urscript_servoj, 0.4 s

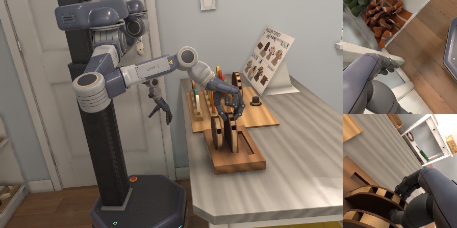R joints 81 73 -88 108 50 -61 14, 496 -365 896, 11 -23 -97, 98 19 7, 17, tips 15 29 124, 24 61 125, 6 61 126, -10 43 56, -22 42 51. L joints -5 -44 36 94 38 -50 -44, 92 359 562, -42 0 -91, -91 0 42, 96, tips 15 12 123, 21 -106 124, 4 -106 125, -13 -107 122, -28 -104 102. Torso joints 519. Base. Camera 470 -1275 1310, -17 90 -40, 99 13 -11
servoj([1.4209, 1.2667, -1.5327, 1.8803, 0.8776, -1.0578, 0.2470]) # right
rq_move(210) # right
set_thumb([0.015, 0.029, 0.124]) # right
set_index([0.024, 0.061, 0.125]) # right
set_middle([0.006, 0.061, 0.126]) # right
set_ring([-0.010, 0.043, 0.056]) # right
set_little([-0.022, 0.042, 0.051]) # right
servoj([-0.0875, -0.7714, 0.6290, 1.6436, 0.6658, -0.8741, -0.7610]) # left
rq_move(0) # left
set_thumb([0.015, 0.012, 0.123]) # left
set_index([0.021, -0.106, 0.124]) # left
set_middle([0.004, -0.106, 0.125]) # left
set_ring([-0.013, -0.107, 0.122]) # left
set_little([-0.028, -0.104, 0.102]) # left
set_torso([0.519])
set_base([0.000, 0.000, 0.0000])

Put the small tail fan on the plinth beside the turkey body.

servoj([1.4171, 1.2761, -1.5216, 1.8803, 0.8925, -1.0676, 0.2445]) # right
rq_move(169) # right
set_thumb([0.015, 0.021, 0.124]) # right
set_index([0.024, 0.071, 0.126]) # right
set_middle([0.006, 0.072, 0.126]) # right
set_ring([-0.010, 0.042, 0.058]) # right
set_little([-0.022, 0.041, 0.052]) # right
